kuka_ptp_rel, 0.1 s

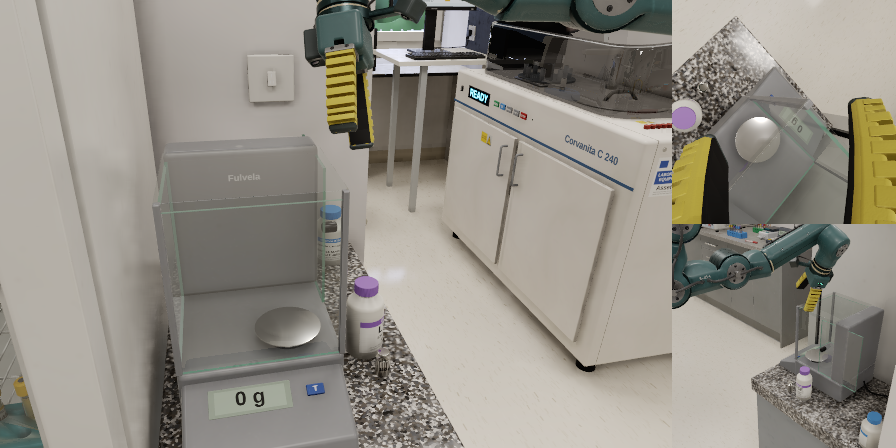R joints 12 -13 96 28 31 -113 26, 405 -22 356, 2 49 -87, 43 78 45, 79. Torso joints 497. Camera 564 558 529, -21 -88 -43, -97 23 2

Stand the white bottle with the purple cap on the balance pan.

PTP_REL {A1 3.41, A2 -3.88, A3 0.03, A4 2.33, A5 4.70, A6 1.31, A7 2.61}
GRIP(76.1)
